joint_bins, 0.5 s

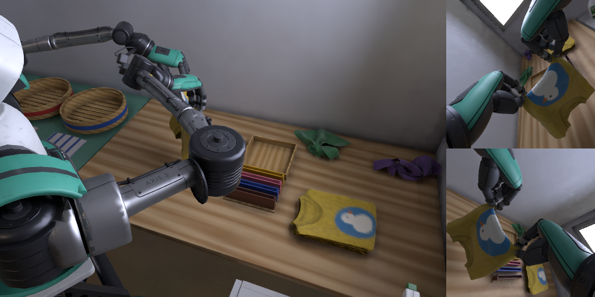R joints 85 6 -85 99 35 -91 75, 467 127 1143, 24 -7 -97, 95 22 22, 1, tips 12 37 124, 22 51 126, 8 55 129, -13 47 122, -28 49 110. L joints 66 77 -63 112 91 -44 -14, 503 250 1143, 24 -8 -97, -70 67 -23, 0, tips 15 -50 121, 24 -59 127, 4 -41 122, -13 -47 121, -27 -49 109. Torso joints 387. Base. Camera 72 -591 1680, 43 63 -65, 81 -59 -3

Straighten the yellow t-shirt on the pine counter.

128 128 128 128 128 128 128 0 128 128 128 128 128 128 128 128 128 128 128 128 128 128 128 128 128 128 128 128 128 128 0 128 128 128 128 128 128 128 128 128 128 128 128 128 128 128 128 128 128 127
